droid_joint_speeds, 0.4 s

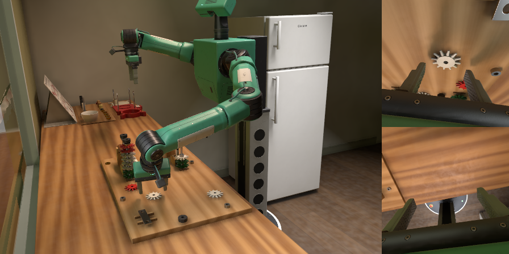R joints 107 32 -90 111 -73 94 -101, 493 -86 310, 0 0 -100, 0 -100 0, 110. L joints 61 67 -68 58 -71 89 -110, 572 598 52, -7 -46 -89, 99 -13 -1, 70. Torso joints 685. Base. Camera 768 1620 580, -30 -91 -30, -94 32 -4

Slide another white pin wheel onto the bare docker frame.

[0.00, 0.00, 0.00, 0.00, 0.00, 0.00, 0.00, 0.00, -0.05, -0.04, -0.01, -0.06, 0.00, -0.05, -0.05, 0.37, 0.000, 0.000, 0.000, 0.000]
